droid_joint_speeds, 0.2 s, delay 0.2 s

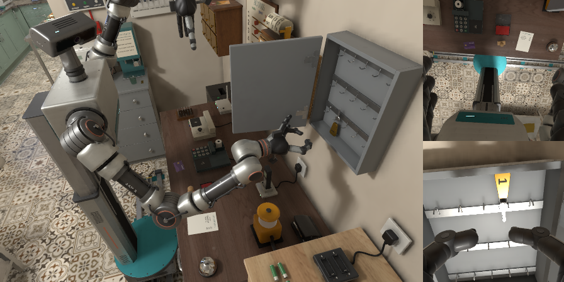R joints 32 23 2 89 -148 32 82, 804 -362 1258, 100 4 0, -4 100 0, 30, tips 0 -25 129, 23 103 129, 0 23 131, -23 102 129. L joints 149 1 -130 57 -24 101 -49, 484 -8 1542, 0 0 -100, 0 -100 0, 126, tips 0 76 145, 23 -74 147, 0 -74 147, -23 -74 147. Torso joints 856. Base. Camera 366 -976 1861, 12 75 -65, 97 -23 -8

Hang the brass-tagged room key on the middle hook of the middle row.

[0.26, 0.05, -0.28, -0.45, 0.27, -0.26, -0.15, 0.76, 0.000, 0.000, 0.000, 0.000, 0.000, 0.000, 0.000, 0.000, 0.000, 0.000, 0.000, 0.000, 0.01, 0.01, 0.01, 0.02, 0.00, -0.01, 0.01, 0.00, 0.000, 0.000, 0.000, 0.000, 0.000, 0.000, 0.000, 0.000, 0.000, 0.000, 0.000, 0.000, 0.000, 0.000, 0.000, 0.00]
